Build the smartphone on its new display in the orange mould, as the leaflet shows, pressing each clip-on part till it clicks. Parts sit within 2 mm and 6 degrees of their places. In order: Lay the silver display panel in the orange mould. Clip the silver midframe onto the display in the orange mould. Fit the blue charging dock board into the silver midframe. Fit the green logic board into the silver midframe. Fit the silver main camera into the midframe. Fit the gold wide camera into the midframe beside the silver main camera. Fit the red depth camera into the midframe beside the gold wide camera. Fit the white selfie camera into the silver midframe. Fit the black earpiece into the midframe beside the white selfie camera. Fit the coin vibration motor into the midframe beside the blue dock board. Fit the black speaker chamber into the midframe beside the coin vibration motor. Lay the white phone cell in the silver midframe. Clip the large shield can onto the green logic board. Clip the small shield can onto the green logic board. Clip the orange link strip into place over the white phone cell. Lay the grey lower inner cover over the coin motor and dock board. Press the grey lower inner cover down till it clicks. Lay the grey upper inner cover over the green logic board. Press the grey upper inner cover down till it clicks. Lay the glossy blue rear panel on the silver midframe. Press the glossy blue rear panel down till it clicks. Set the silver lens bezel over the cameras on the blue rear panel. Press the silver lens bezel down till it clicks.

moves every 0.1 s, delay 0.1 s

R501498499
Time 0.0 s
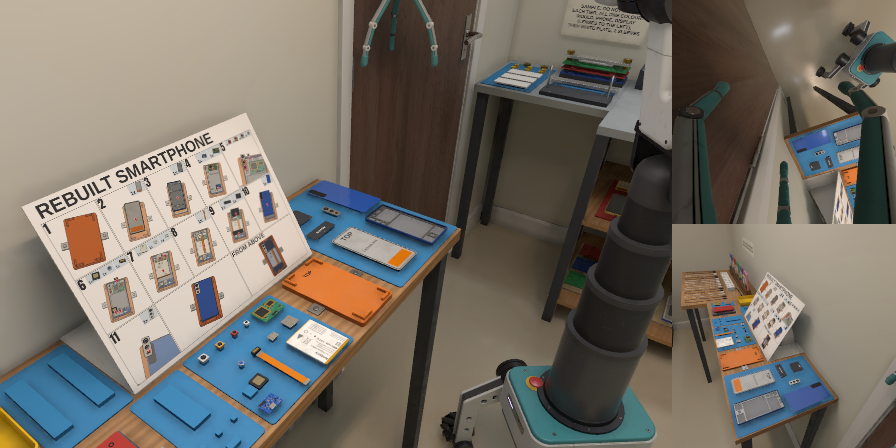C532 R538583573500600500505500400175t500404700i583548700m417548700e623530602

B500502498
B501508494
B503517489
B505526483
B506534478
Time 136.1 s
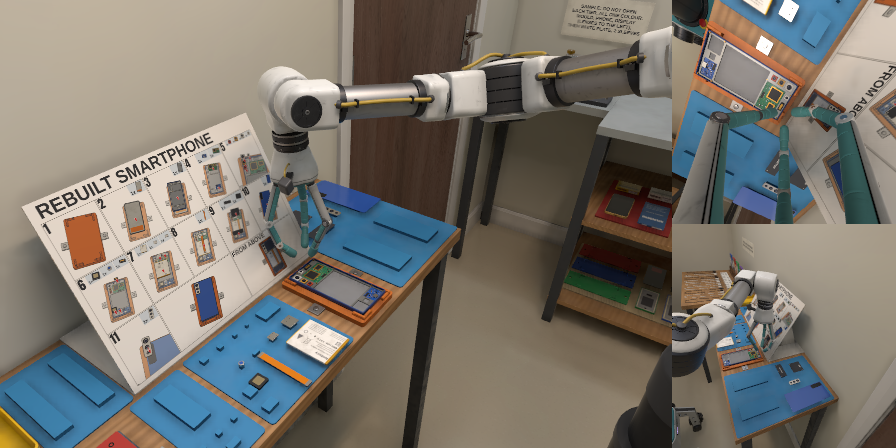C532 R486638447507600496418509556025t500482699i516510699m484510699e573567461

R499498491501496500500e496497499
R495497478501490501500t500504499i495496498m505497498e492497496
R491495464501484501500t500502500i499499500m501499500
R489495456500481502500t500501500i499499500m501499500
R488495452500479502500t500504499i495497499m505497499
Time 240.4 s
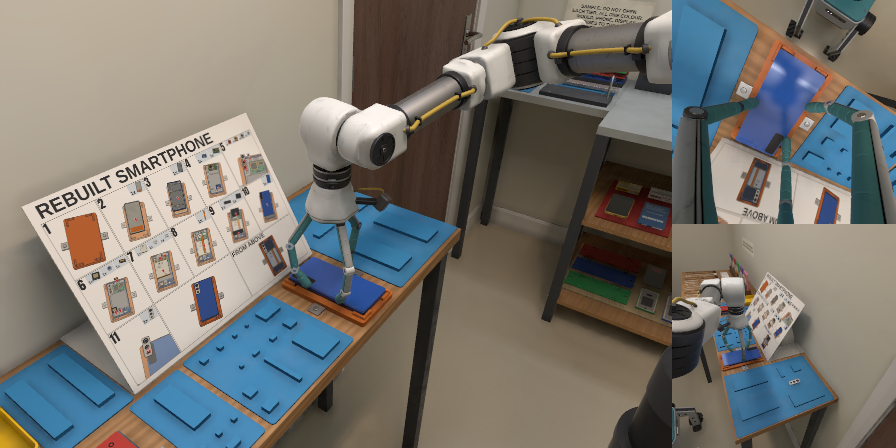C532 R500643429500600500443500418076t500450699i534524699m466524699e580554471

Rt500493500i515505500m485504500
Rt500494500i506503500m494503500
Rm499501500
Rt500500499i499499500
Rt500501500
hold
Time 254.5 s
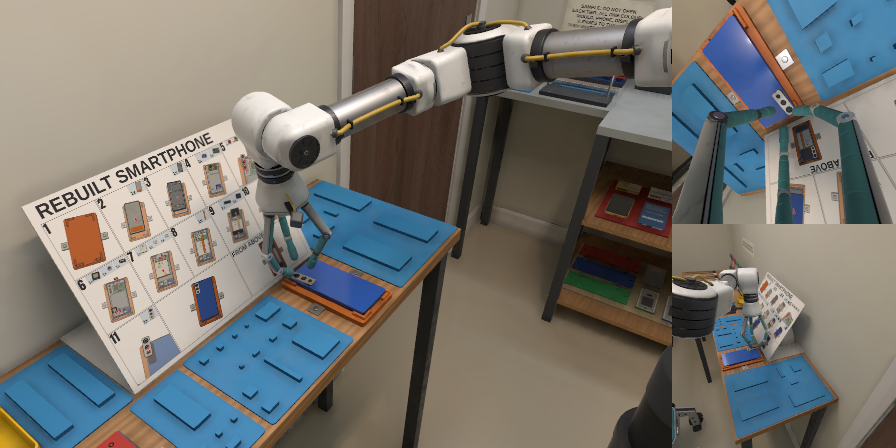C532 R484639438512598517401510513030t500479700i519510699m482510699e561553458

R500505499
R501505499
R502503500
R503500502
R503492501500502501500
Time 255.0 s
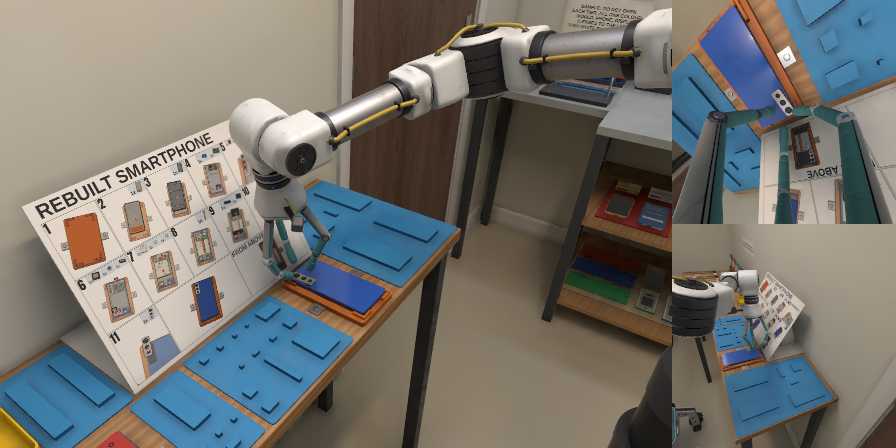C532 R484641438513598518401511510030t500479700i519510699m482510699e560554457

R502486499499506502500
R501485496497511503500e506493507
R501489495496514505500
R500492494496516505500
R501494494496516505500
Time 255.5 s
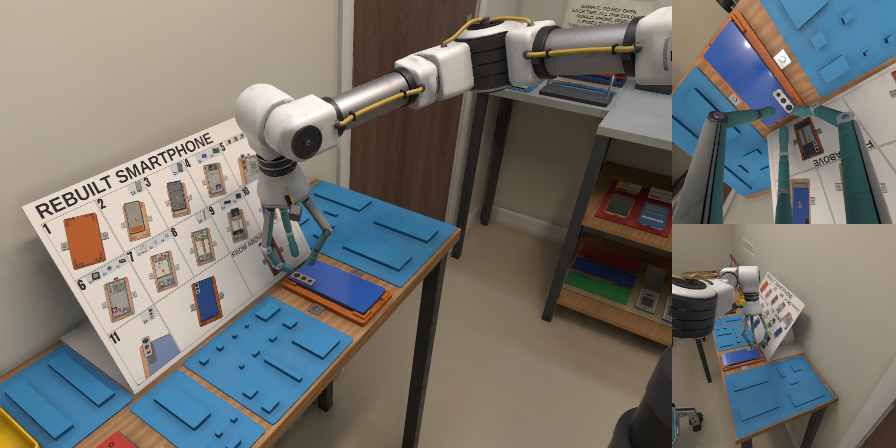C532 R484637437510599513403507523030t500479700i519510699m482510699e562552459

R501496495497511504500
hold
hold
hold
R502501498499505502500t500503500i498499500m502499500
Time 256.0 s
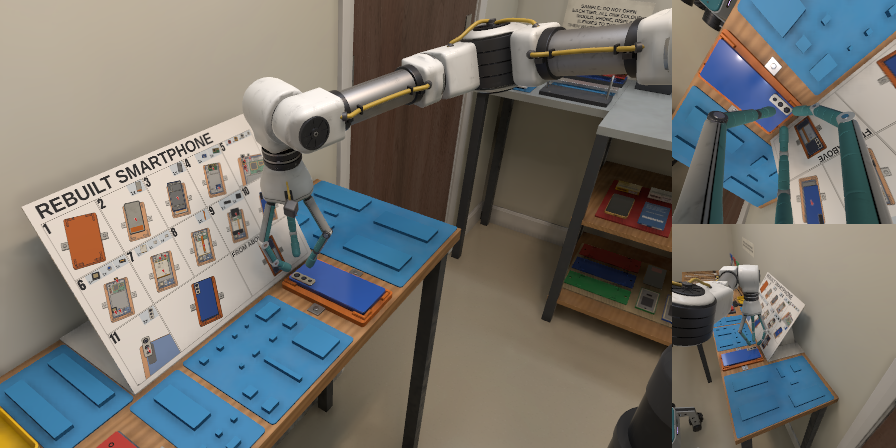C532 R484636436507599509406504534030t500479700i519510699m482510699e565553461

R504504498498509505500t500505500i496498500m504498500
R506507497497513507500t500505500i496498500m504498500
R506507497497513507500t500505500i496498500m504498500
R505508496497513507500t500505500i496498500m504498500
R504507496498512507500t500505500i496498500m504497500
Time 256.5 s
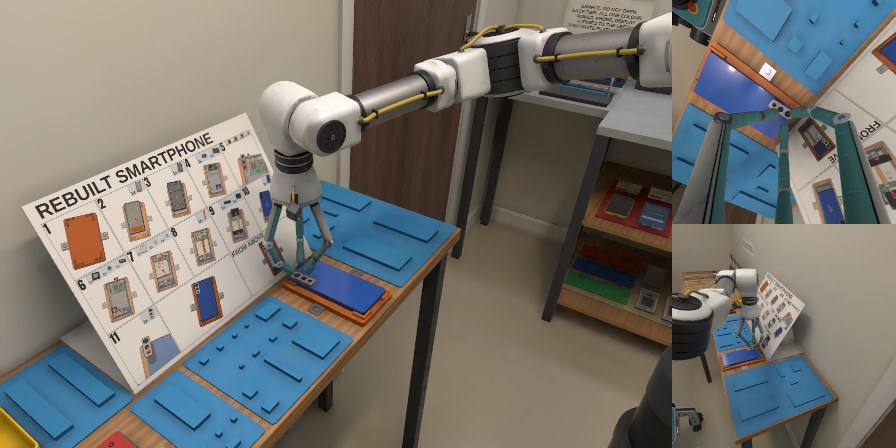C532 R486639435500600504412498548018t500486700i514508699m487508699e570556464

R504508497498509505500t500505500i496498500m504497500
R502507498t500505500i496498500m504497500
R501509499t500505500i496498500m504498500
R500510499t500505500i496498500m504498500
R500512499t500504500i496498500m504498500
